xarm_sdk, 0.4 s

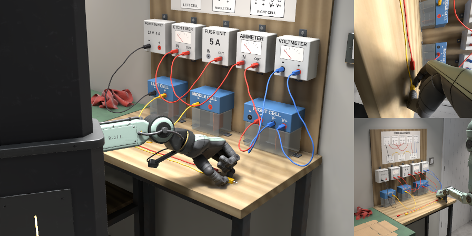R 125 -500 5, -49 -54 -69, 71 -70 4, 1, tips 22 42 129, 24 71 131, 8 53 90, -14 49 80. Base. Camera -955 -41 592, 91 -26 -33, -27 -96 0
arm.set_servo_cartesian([124.7, -500.4, 5.3, 176.6, 46.4, 43.1])
arm.set_gripper_position(6)
arm.move_thumb(21.9, 41.7, 128.8)
arm.move_index(24.1, 70.6, 131.1)
arm.move_middle(8.3, 52.7, 89.8)
arm.move_ring(-13.7, 48.6, 80.0)
base.move(0.0, 0.0, 0.0)

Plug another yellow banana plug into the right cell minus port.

arm.set_servo_cartesian([123.4, -498.8, 1.6, 177.2, 46.2, 43.5])
arm.set_gripper_position(1)
arm.move_thumb(24.0, 58.7, 119.2)
arm.move_index(27.5, 53.9, 121.0)
arm.move_middle(8.3, 52.0, 84.7)
arm.move_ring(-13.7, 48.6, 74.9)
